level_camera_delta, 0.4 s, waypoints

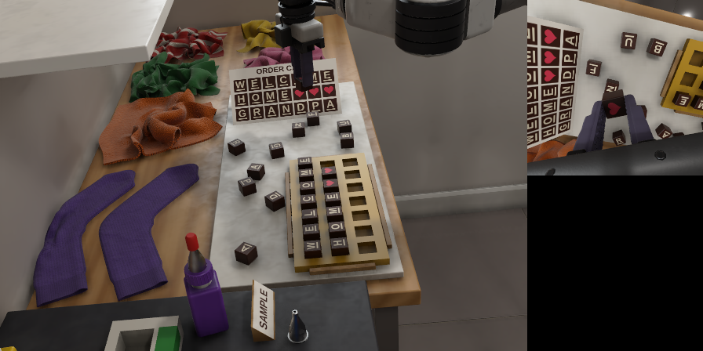R 13 529 1173, -1 100 0, 42 1 -91, 25. Camera 671, -7 54 84, 99 12 0

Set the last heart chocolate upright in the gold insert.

R521561391500403498498
